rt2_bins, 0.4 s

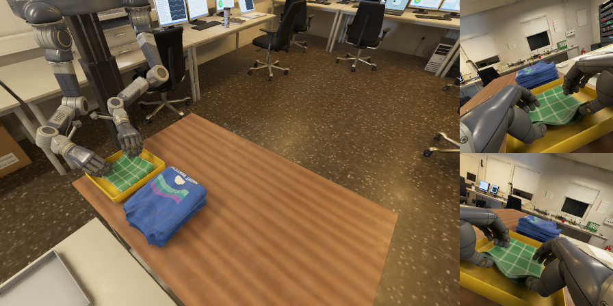R 507 -356 845, 36 39 -84, 92 1 40, 37, tips 15 21 124, 21 73 125, 4 73 125, -13 73 122, -27 75 109. L 506 -259 846, 37 -39 -84, -92 -1 -40, 38, tips 15 -21 124, 21 -73 125, 4 -73 125, -13 -74 122, -28 -76 109. Base. Camera 1293 -529 1514, -46 57 -68, 77 64 1

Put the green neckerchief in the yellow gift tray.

0 126 128 130 128 131 128 126 128 124 128 128 131 128 128 131 128 128 133 128 128 131 128 126 128 130 128 131 128 125 128 131 128 128 125 128 128 124 128 128 125 128 128 125 128 128 128 128
